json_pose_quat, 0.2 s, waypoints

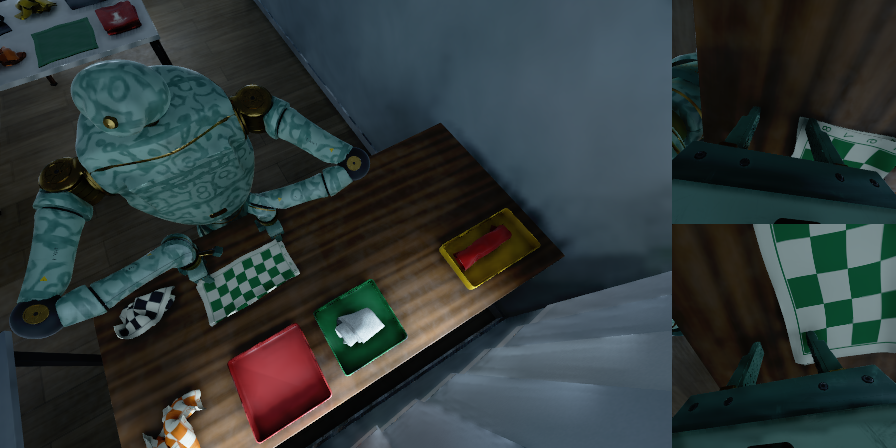R 304 -119 26, -1 0 -100, 100 0 -1, 61. L 279 139 19, -5 0 -100, 100 1 -5, 64. Base. Camera 763 118 1005, -37 21 -91, 50 87 0
{"right": {"position": [0.304, -0.119, 0.026], "rotation": [0.004, -0.707, -0.707, 0.003], "gripper": 0.061}, "left": {"position": [0.279, 0.139, 0.019], "rotation": [0.016, -0.703, -0.711, 0.019], "gripper": 0.064}, "base": [0.000, 0.000, 0.000]}

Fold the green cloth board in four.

{"right": {"position": [0.320, -0.124, 0.037], "rotation": [0.004, -0.674, -0.739, 0.003], "gripper": 0.058}, "left": {"position": [0.285, 0.132, 0.037], "rotation": [0.018, -0.669, -0.743, 0.021], "gripper": 0.061}}
